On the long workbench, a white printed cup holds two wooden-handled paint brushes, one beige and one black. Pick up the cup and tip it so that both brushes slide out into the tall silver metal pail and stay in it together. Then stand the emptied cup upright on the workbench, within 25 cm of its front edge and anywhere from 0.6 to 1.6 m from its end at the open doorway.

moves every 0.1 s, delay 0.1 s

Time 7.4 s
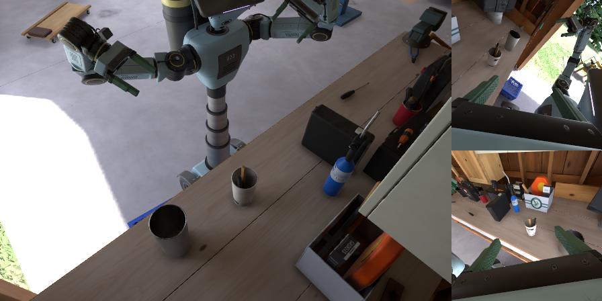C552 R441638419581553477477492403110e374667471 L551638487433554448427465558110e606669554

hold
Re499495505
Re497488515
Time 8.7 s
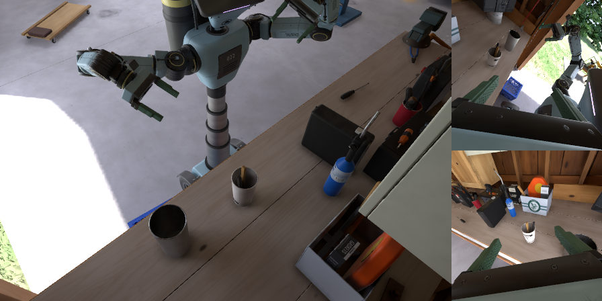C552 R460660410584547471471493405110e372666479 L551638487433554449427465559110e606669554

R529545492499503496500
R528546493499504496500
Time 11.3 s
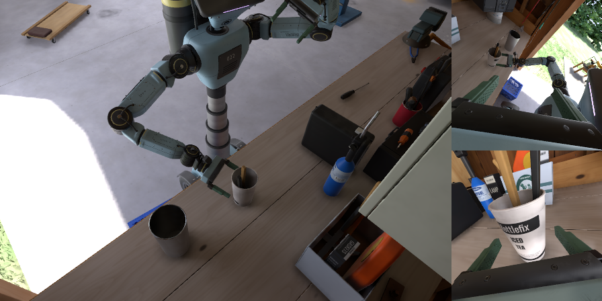C552 R514747394586526455453501412110e400708441 L551638487433554449427465559110e606669554

R523508488
R517505491
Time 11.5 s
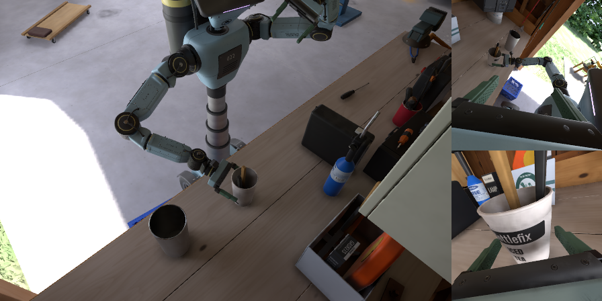C552 R520748391586526455453501412110e406711439 L551638487433554449427465558110e606669554

R509503495
hold
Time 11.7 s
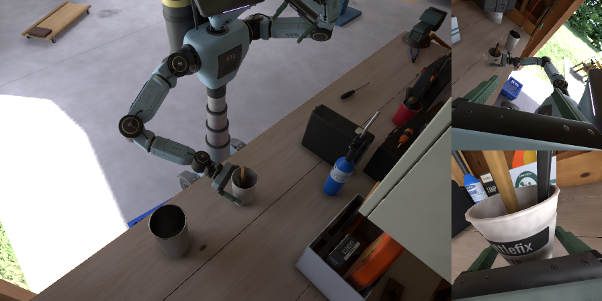C552 R522749390585526455453501412110e408712438 L551638487433554449427465558110e606669554

hold
R499500500499500500465
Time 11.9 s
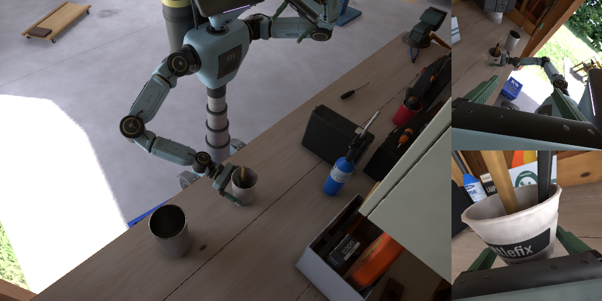C552 R522749390585526455453500412110e408712438 L551638487433554449427465559110e606669554

hold
hold
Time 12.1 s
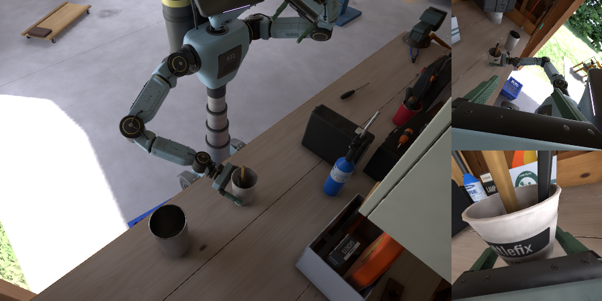C552 R522749390585526455453500412090e408713438 L551638487433554449427465559110e606669554

hold
hold
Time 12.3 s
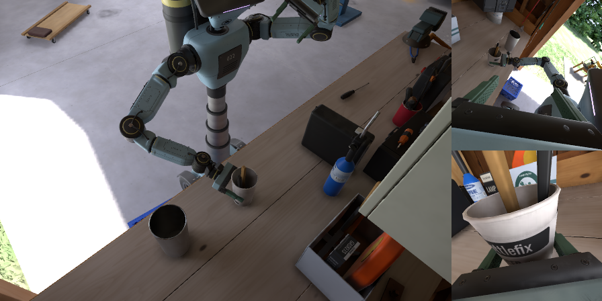C552 R522749390585526455453500412082e408713438 L551638487433554449427465559110e606669554

hold
R500498500
R500490500
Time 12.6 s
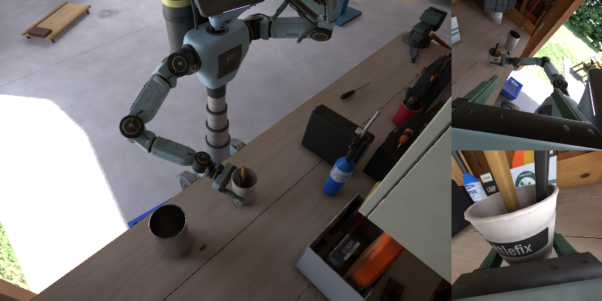C552 R522749390585526455453500412080e408712438 L551638487433554449427465559110e606669554

R500479500500500500490
R500467500
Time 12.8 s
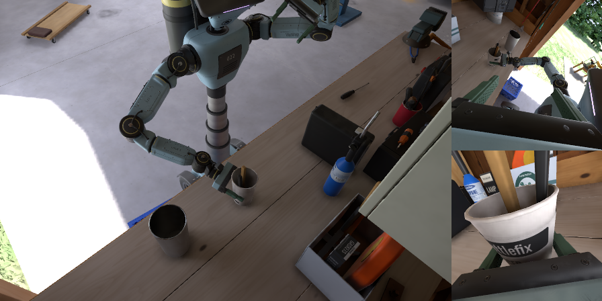C552 R522747390585526455453500412080e407709438 L551638487433554449427465559110e606669554

R500461500
R499473500
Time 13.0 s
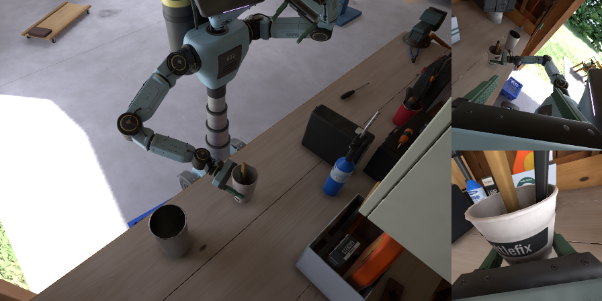C552 R522739390585526455453500412079e406703436 L551638487433554449427465559110e606669554

R500490500500500500504
hold
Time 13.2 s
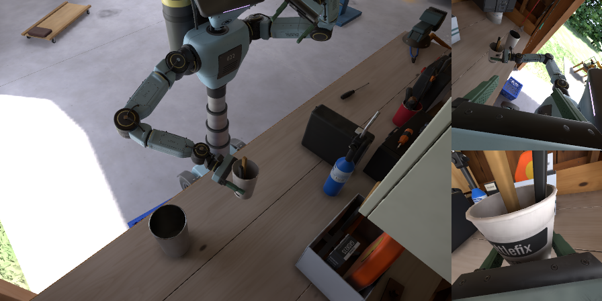C552 R522734390585526455453500412078e406701436 L551638487433554449427465559110e606669554

hold
hold
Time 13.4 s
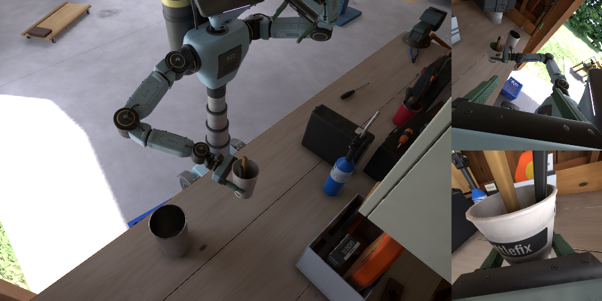C552 R522734390585526455453500412078e406702436 L551638487433554449427465559110e606669554

hold
R488496501507500496500
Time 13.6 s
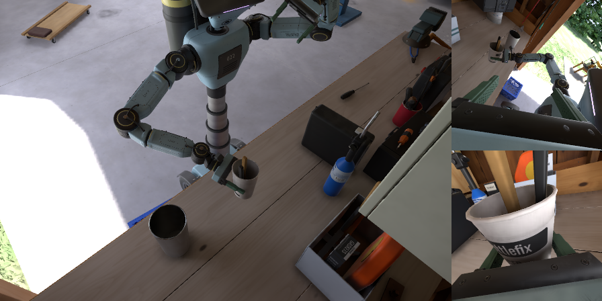C552 R522734390585526455453500412078e406702436 L551638487433554449427465559110e606669554

R476492501513500493500
R469490500516500492500
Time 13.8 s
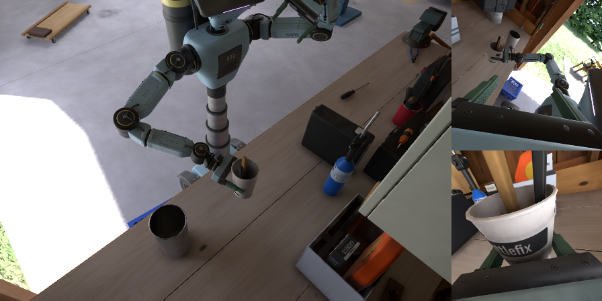C552 R519733390586526456453508412078e401700438 L551638487433554449427465559110e606669554

R472490500516500492500
R479491499513500493500
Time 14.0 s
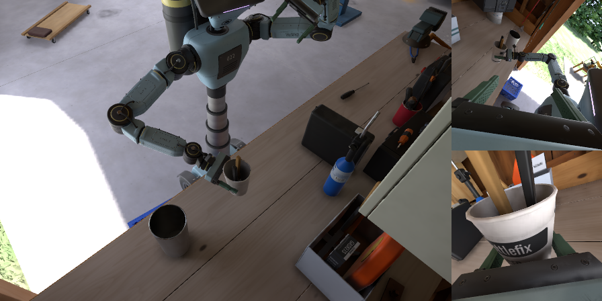C552 R512731390588526459454521414078e397697441 L551638487433554449427465559110e606669554

R486494499509500495500
R488495499508500496500
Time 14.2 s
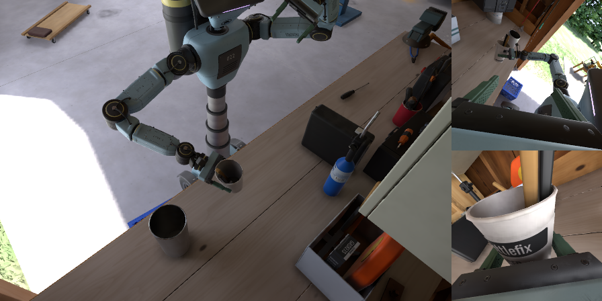C552 R508729390589525462455531416078e394696443 L551638487433554449427465559110e606669554

R487494499507500496500
R488494499507500496500
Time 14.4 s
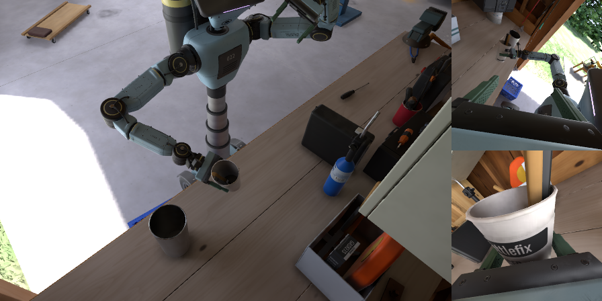C552 R506728390590524463456537418078e392695445 L551638487433554449427465559110e606669554

R489495499507500496500e493500507
R490493498506501496500e494502506
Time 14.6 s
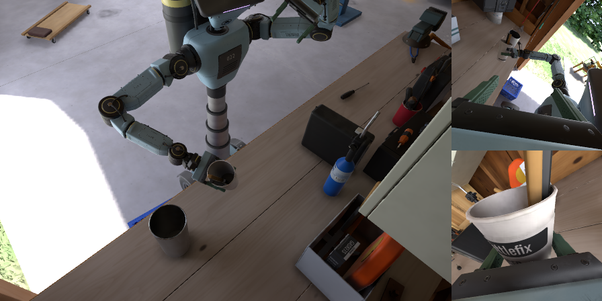C552 R503727389590524465458543420078e391695446 L551638487433554449427465559110e606669554

R489494498507501496500e495499505
R489493498507500496500e494496505
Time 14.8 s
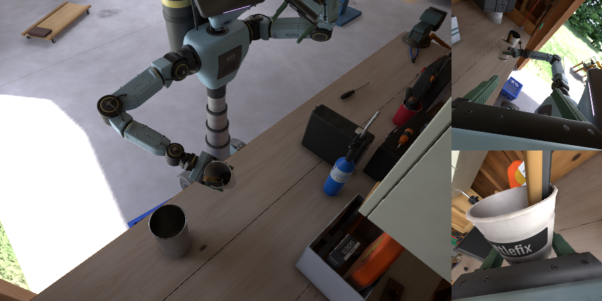C552 R501726389591523465458548423078e389695447 L551638487433554449427465559110e606669554

R490492498507500496500
R489492497508500495500
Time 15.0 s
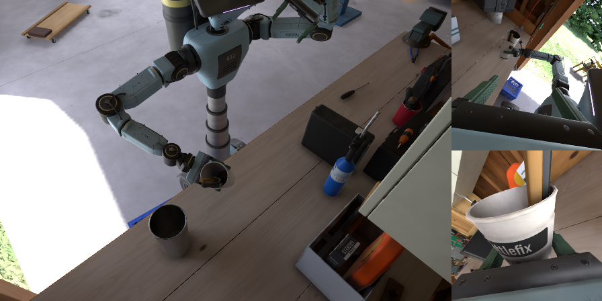C552 R499725389592522467460553425078e388694448 L551638487433554449427465559110e606669554

R488491497509500495500
R485490496510500494500
